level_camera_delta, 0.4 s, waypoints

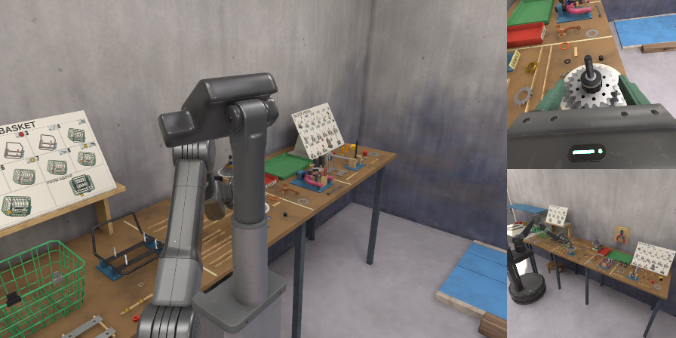R -17 683 1333, 60 50 63, 73 1 -69, 87. Base. Camera 812, 0 38 93, 100 1 0

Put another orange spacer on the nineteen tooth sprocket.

R493415496494511515500 B500500500
